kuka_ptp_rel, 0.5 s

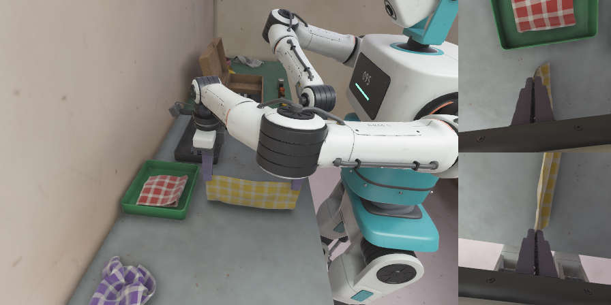R joints 105 -3 -104 112 99 -71 111, 262 66 134, 0 0 -100, 1 -100 0, 3. L joints 94 18 -100 79 -84 82 61, 513 66 133, 0 0 -100, 0 -100 0, 3. Torso joints 388. Base. Camera 408 623 624, 7 -81 -58, -99 -12 4

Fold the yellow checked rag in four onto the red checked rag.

R: PTP_REL {A1 -0.11, A2 1.78, A3 -0.64, A4 1.93, A5 -0.80, A6 0.39, A7 0.19}
R: GRIP(0.0)
L: PTP_REL {A1 -0.41, A2 -1.77, A3 0.02, A4 -1.33, A5 -0.11, A6 -0.16, A7 0.47}
L: GRIP(0.0)
